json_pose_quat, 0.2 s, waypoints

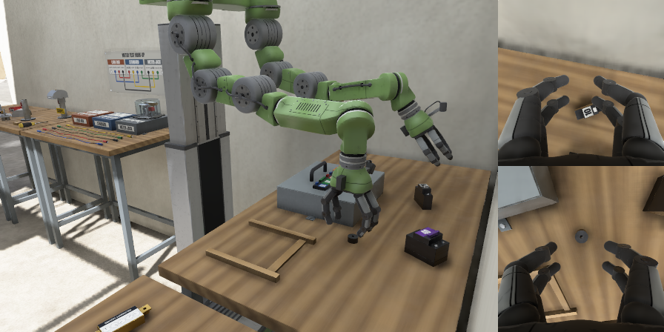R 633 -276 60, -1 1 -100, 98 -21 -1, 71, tips 19 -43 147, 18 43 146, -18 43 147, -18 -43 146. L 770 92 151, 61 11 -79, 18 -98 0, 36, tips 19 26 147, 18 -26 147, -18 -27 146, -18 26 147. Base. Camera 908 -1056 485, -56 76 -32, 81 58 -4
{"right": {"position": [0.633, -0.276, 0.060], "rotation": [0.004, -0.779, -0.628, 0.000], "gripper": 0.071, "thumb": [0.019, -0.043, 0.147], "index": [0.018, 0.043, 0.146], "middle": [-0.018, 0.043, 0.147], "ring": [-0.018, -0.043, 0.146]}, "left": {"position": [0.770, 0.092, 0.151], "rotation": [0.029, -0.942, -0.084, -0.324], "gripper": 0.036, "thumb": [0.019, 0.026, 0.147], "index": [0.018, -0.026, 0.147], "middle": [-0.018, -0.027, 0.146], "ring": [-0.018, 0.026, 0.147]}, "base": [0.000, 0.000, 0.000]}

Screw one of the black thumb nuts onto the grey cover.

{"right": {"position": [0.634, -0.276, 0.052], "rotation": [0.001, -0.778, -0.628, -0.002], "thumb": [0.019, -0.044, 0.147]}, "left": {"position": [0.770, 0.092, 0.152], "middle": [-0.018, -0.026, 0.146], "ring": [-0.018, 0.027, 0.146]}}
